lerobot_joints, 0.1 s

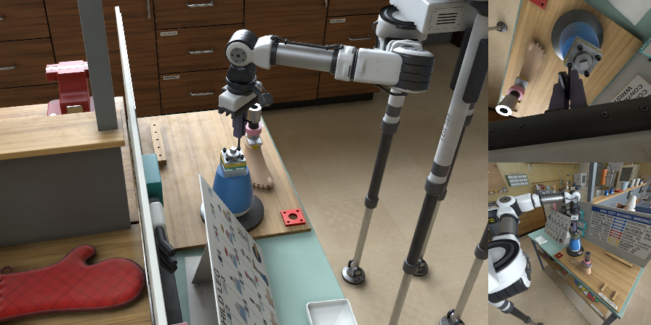R joints -71 110 87 98 -111 -90 -158, 718 171 1062, 0 -1 -100, 75 66 0, 4. Torso joints 667. Base. Camera 989 1282 1865, -20 -76 -62, -97 23 3
{"j1.pos": -71.2, "j2.pos": 110.0, "j3.pos": 87.0, "j4.pos": 97.8, "j5.pos": -110.6, "j6.pos": -89.7, "j7.pos": -158.2, "grip.pos": 4, "t1.pos": 667.2, "forward.pos": 0.0, "left.pos": 0.0, "turn_left.pos": 0.0}

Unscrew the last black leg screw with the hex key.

{"j1.pos": -71.3, "j2.pos": 109.0, "j3.pos": 85.0, "j4.pos": 97.6, "j5.pos": -109.8, "j6.pos": -91.4, "j7.pos": -148.0, "grip.pos": 0, "t1.pos": 667.1, "forward.pos": -0.1, "left.pos": 0.1, "turn_left.pos": 0.0}
